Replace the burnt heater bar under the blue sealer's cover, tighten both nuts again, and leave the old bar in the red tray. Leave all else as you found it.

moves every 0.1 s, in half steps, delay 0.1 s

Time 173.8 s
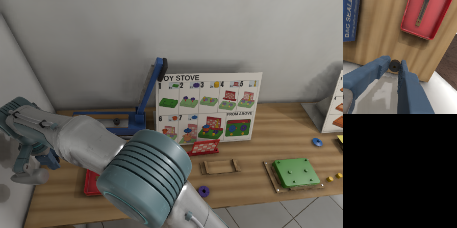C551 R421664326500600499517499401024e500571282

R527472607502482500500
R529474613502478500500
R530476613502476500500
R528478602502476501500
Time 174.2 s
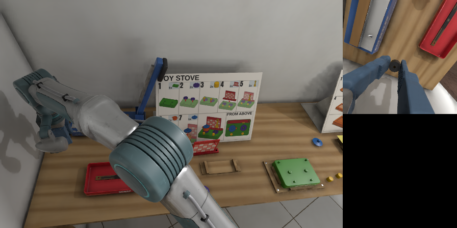C551 R426659349500600500530500405024e501578293

R523482586502478501500
R517486561503482499500
R511492535501488498500
R506496514
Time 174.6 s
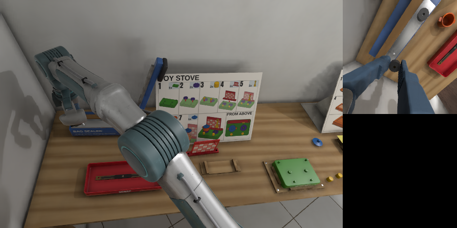C551 R430656365500600500544500410024e500586301

R503498504
hold
hold
R503500499
R503506499
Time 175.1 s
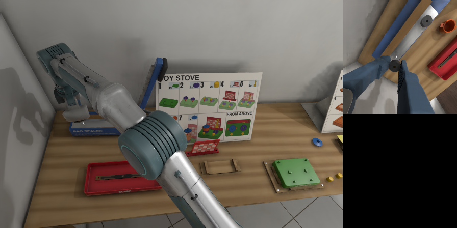C551 R431656366500600500545500411024e500587302

R503514499
R501520498
R501524498
R501526498
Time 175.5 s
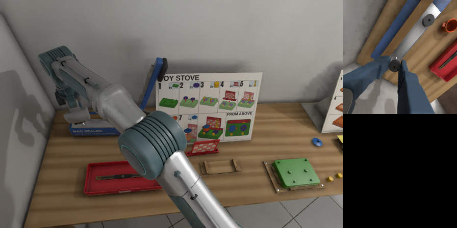C551 R430660366500600500545499411024e500588302

R501522498
R503518499
R503516499
R503516499
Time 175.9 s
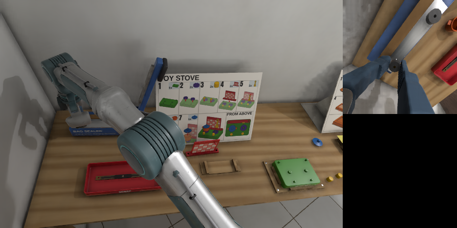C551 R430665366500600500545499411024e499589302

R503514499
R503510499502500501500
R503506499
R503502499
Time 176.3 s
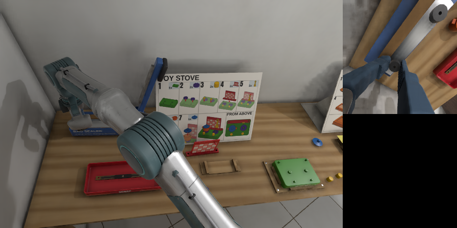C551 R430668366500600500545500411024e499588302

hold
hold
R501500498500522500500
R497500496500546500500
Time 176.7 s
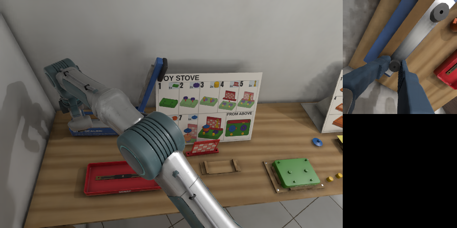C551 R430668366500600500544500410024e499589302

R495500498500568500500
R494500498499582502500
R492500499500592502500
R492500502498594500500
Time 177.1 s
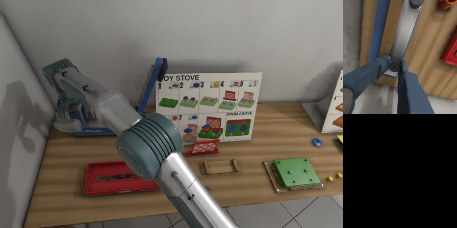C551 R429668366500600500494500400024e498590302

R494500503498592500500
R495500504500590500500
R496500505500578500500
R498500504498560501510
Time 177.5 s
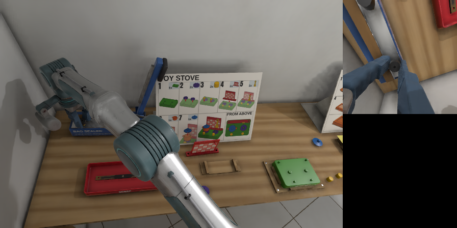C551 R427668367501600500434501425024e497593303

R501500501499534501507
hold
R503498500
R503496500502494501500
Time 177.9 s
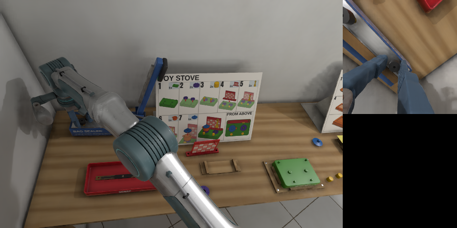C551 R426669367500600500420500440031e496594304

R504494495502472501500
R505492491500444500500
R509492490500414500500
R513496491500394500500
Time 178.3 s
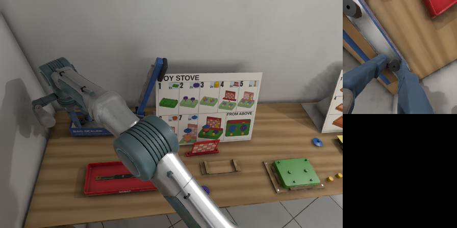C551 R427668366500600500439500420031e497592303

R516496492501386502500
R518496496500384500500
R516496500502384500500
R516498505502384500500
